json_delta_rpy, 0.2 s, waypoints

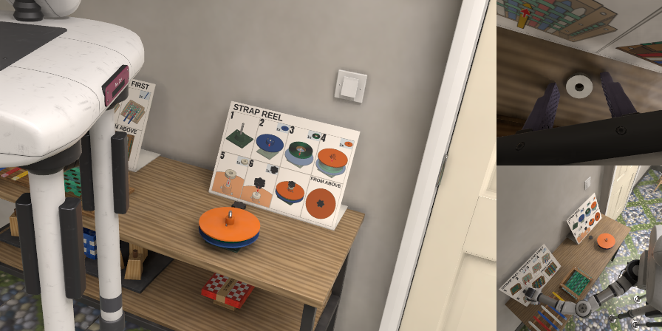R 843 268 13, 1 0 -100, 17 -99 1, 54. Base. Camera -842 -458 872, 90 2 -44, 7 -99 9

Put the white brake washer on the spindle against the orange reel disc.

{"arm": {"position": {"x": -0.2, "y": -0.2, "z": -0.1}, "grip": 0.16}, "base": {"forward": 0.1, "left": 0.0, "turn_left": 0.0}}
